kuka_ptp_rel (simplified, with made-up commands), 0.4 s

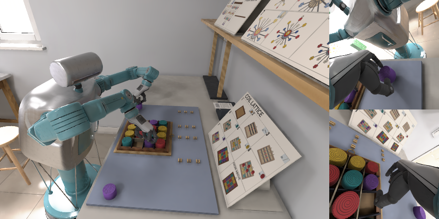R joints 150 31 -110 121 83 -89 114, 549 -143 70, 0 0 -100, 88 -47 0, 32, tips 16 14 109, 16 80 110, 6 43 69. L joints 113 60 -74 113 133 -95 -72, 429 219 55, 0 0 -100, 68 73 0, 25, tips 16 -20 106, 16 -75 107, 7 -43 68. Torso joints 71. Base. Camera 690 -771 616, -8 86 -51, 100 10 1

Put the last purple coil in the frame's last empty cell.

R: PTP_REL {A1 1.43, A2 20.02, A3 -0.29, A4 9.38, A5 -4.53, A6 12.68, A7 -30.48}
R: GRIP(33.1)
R: SET_middle({middle_x 0.0, middle_y 0.5, middle_z 2.3})
L: PTP_REL {A1 4.28, A2 -13.65, A3 0.07, A4 -8.34, A5 0.42, A6 1.14, A7 6.57}
L: GRIP(9.6)
L: SET_thumb({thumb_x 0.4, thumb_y -1.1, thumb_z 0.1})
L: SET_index({index_x 0.5, index_y 1.5, index_z 0.0})
L: SET_middle({middle_x 0.0, middle_y -0.6, middle_z -2.9})
